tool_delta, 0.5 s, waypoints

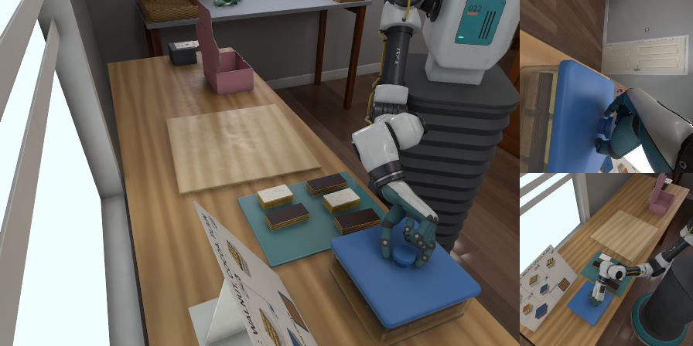R 266 545 459, -27 72 -63, 91 -2 -41, 28, tips 12 15 123, 14 72 124, 7 44 65, -10 42 58, -21 41 52. Base. Camera 647, 0 60 80, 100 1 0

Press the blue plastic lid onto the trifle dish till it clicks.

R473495474500502499520t503489501i501516501m499499509r500499508l500499507 B500500500
